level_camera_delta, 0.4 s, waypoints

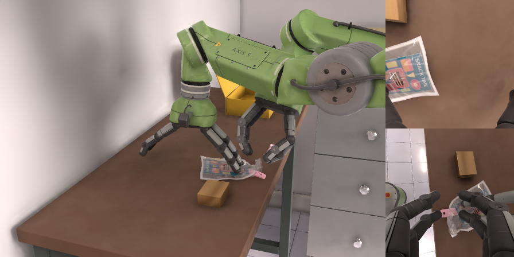R 120 333 745, -39 85 -36, -87 -21 45, 27, tips 18 -21 146, 18 22 147, -18 23 146, -18 -22 146. L -17 381 806, -10 100 -1, -96 -9 27, 126, tips 18 101 127, 18 -103 128, -18 -102 129, -18 102 129. Base. Camera 1175, -1 35 94, 100 3 0

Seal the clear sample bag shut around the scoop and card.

R496519500502501496497t500501500i500499500m500499500r500501500 L499503500500500501500t500500500i500500500m500500499r500500500 B500500500
